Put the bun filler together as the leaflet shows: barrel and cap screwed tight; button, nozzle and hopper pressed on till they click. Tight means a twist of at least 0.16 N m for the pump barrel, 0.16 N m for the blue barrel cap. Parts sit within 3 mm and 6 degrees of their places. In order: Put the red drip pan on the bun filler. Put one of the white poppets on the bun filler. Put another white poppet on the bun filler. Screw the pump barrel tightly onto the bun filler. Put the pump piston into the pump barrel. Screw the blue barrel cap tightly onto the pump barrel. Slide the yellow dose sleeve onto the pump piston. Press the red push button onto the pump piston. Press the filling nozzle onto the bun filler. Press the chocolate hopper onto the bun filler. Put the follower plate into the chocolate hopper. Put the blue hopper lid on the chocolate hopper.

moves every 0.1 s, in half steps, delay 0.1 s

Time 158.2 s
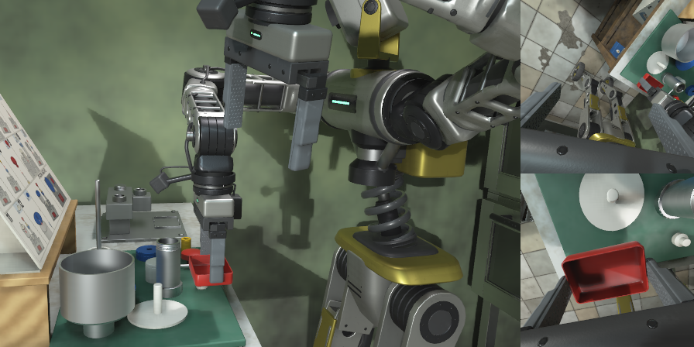C511 R483577451500600500476500597089e472508521 L502519387493597525442476578110e573491374

R471454594
R470466600
R469478605
R469486605
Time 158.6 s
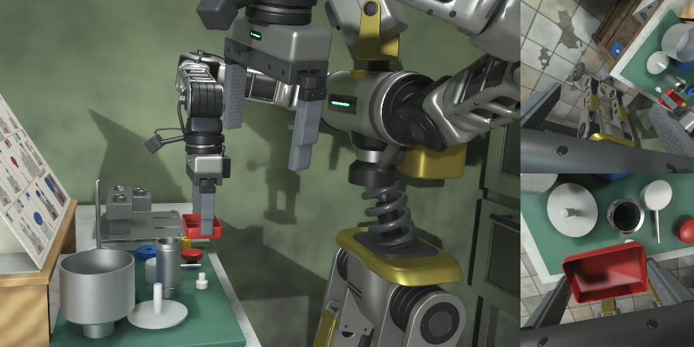C511 R478567468500600500476500597089e467501542 L502519387493597525442476578110e573492374

R468492606e505492607
R469498608e513494608
R469504608e521502605
R468506606
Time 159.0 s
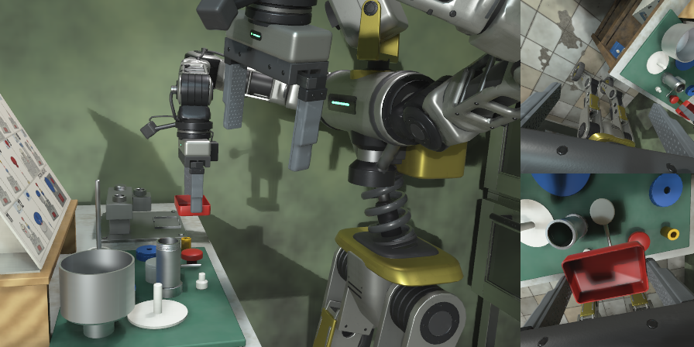C511 R470564494500600500476500597089e467500566 L502519387493597525442476578110e573492374

R469506605
R469504605
R469506605
R469506605e556510585
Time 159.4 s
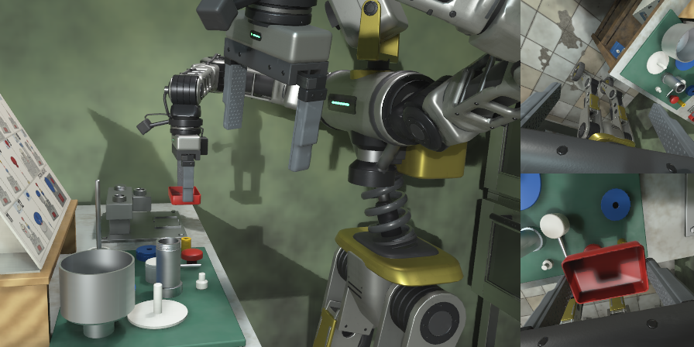C511 R463565518500600500475500597089e475502589 L502519387493597525442476578110e573492374

R469506605e559508576
R469504605
R469506605
R468508606
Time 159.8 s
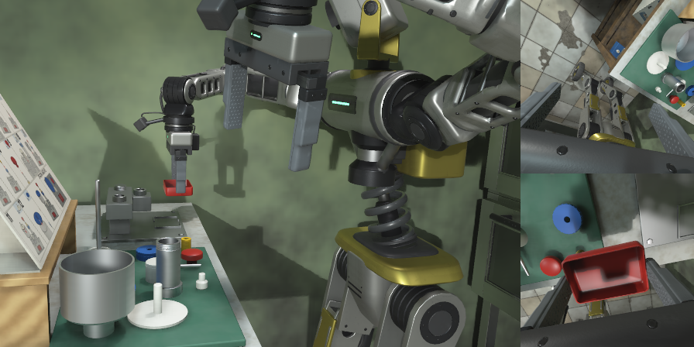C511 R457566541500600500475500597089e488505606 L502519387493597525442476578110e573492374

R469514605
R470518603
R470526603500502500500
R470534600
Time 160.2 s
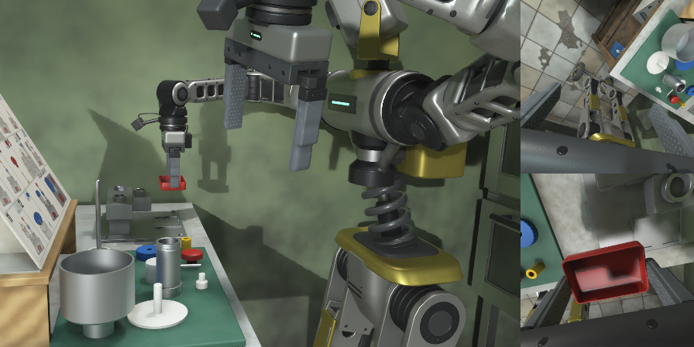C511 R450569565500600500476500597089e500509616 L502519387493597525442476578110e573492374

R474552587
R478568572
R485578545
R494576519
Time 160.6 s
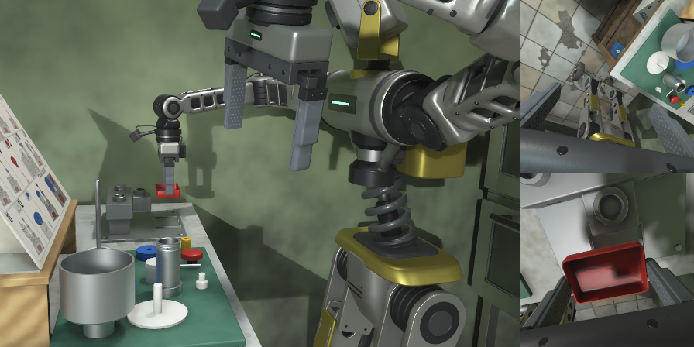C511 R444578582501600499476501597089e506512619 L502519387493597525442476578110e573492374

R498560504e484504494
R500536500501500502500e488498497
R499516498
hold
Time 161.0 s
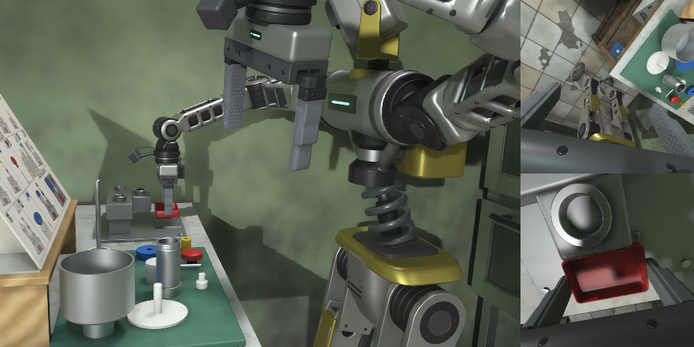C511 R443593587500600500476500597089e503513618 L501519387493597525442476578110e573491374

hold
hold
R503506500
R501512502
R500518503
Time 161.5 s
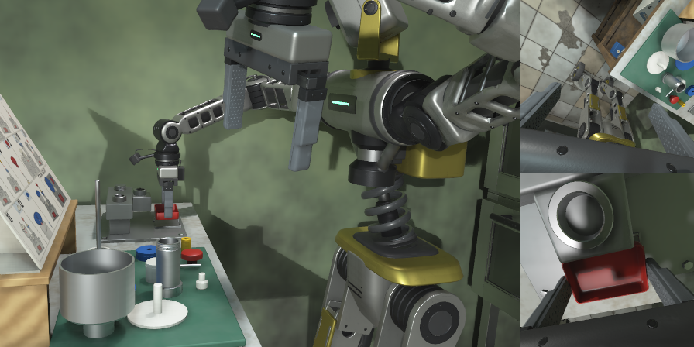C511 R443595587500600500476500597089e503513617 L502519387493597525442476578110e573492374

R501522502
R501520502
R500514500
hold
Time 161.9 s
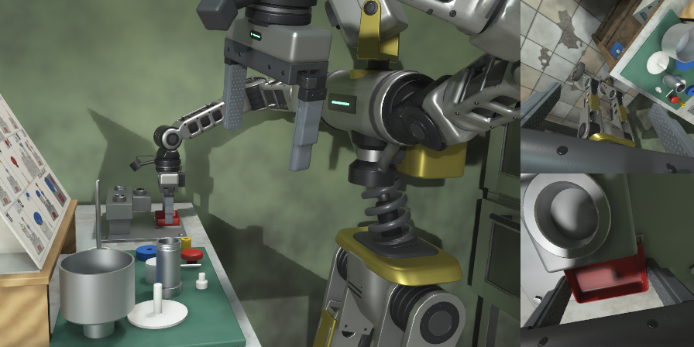C511 R443599587500600500476500597089e502514617 L502519387493597525442476578110e573492374

R500502500
hold
hold
R500500500500500500513
hold
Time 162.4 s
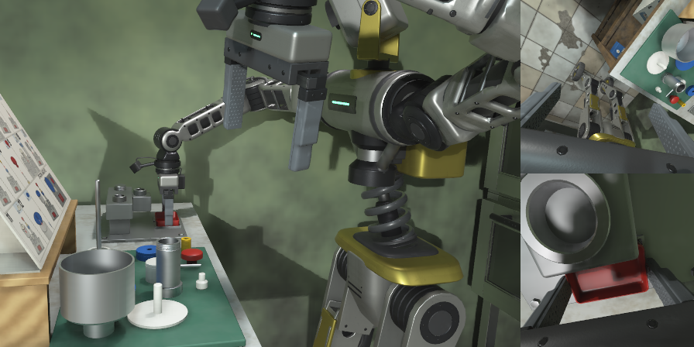C511 R443600587500600500476500597089e502514617 L502519387493597525442476578110e573492374

hold
hold
R500498500
R500488500
R499474498
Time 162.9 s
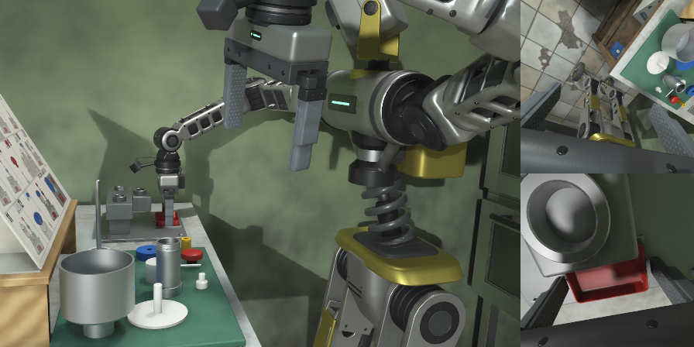C511 R443599587500600500476500597102e502514617 L502519387493597525442476578110e573492374

R499452496
R498432487500500500494
R495420469
R491418450499500498490
